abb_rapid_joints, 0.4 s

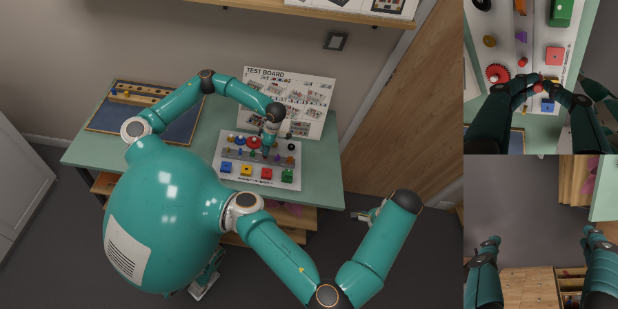R joints 104 141 -69 109 115 -99 -30, 272 -555 1013, 0 0 -100, 89 46 0, 126, tips 0 -75 146, 12 74 147, -12 74 147. L joints 131 24 -73 89 -78 95 -57, 413 -113 941, 3 4 -100, -87 -48 -4, 4, tips 0 10 145, 12 -11 146, -12 -11 146. Torso joints 371. Base. Camera -239 -380 1824, 50 33 -80, 60 -79 5
T_ROB_R: MoveAbsJ [104.4,140.6,-69.3,108.8,115.3,-98.8,-29.8], vmax, fine, tool0;
T_ROB_R: g_MoveTo 126.1;
T_ROB_R: Set_thumb [0.0,-74.9,145.6];
T_ROB_R: Set_index [11.5,73.7,146.7];
T_ROB_R: Set_middle [-11.5,73.7,146.7];
T_ROB_L: MoveAbsJ [130.6,23.7,-73.1,88.7,-78.3,95.2,-57.0], vmax, fine, tool0;
T_ROB_L: g_MoveTo 4.2;
T_ROB_L: Set_thumb [0.0,10.4,145.0];
T_ROB_L: Set_index [11.5,-10.6,146.3];
T_ROB_L: Set_middle [-11.5,-11.1,146.1];
Set_torso [371.4];
Set_base [0.0,0.0,0.0];

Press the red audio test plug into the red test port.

T_ROB_R: MoveAbsJ [104.5,140.6,-69.3,108.8,115.4,-98.8,-29.9], vmax, fine, tool0;
T_ROB_R: Set_index [11.5,73.6,146.8];
T_ROB_R: Set_middle [-11.5,73.6,146.8];
T_ROB_L: MoveAbsJ [130.2,16.3,-75.1,84.3,-80.9,92.5,-54.8], vmax, fine, tool0;
T_ROB_L: g_MoveTo 0.0;
T_ROB_L: Set_thumb [0.0,-3.6,138.8];
T_ROB_L: Set_index [11.5,1.3,141.4];
T_ROB_L: Set_middle [-11.5,0.7,141.3];
Set_base [0.0,-0.1,0.0];
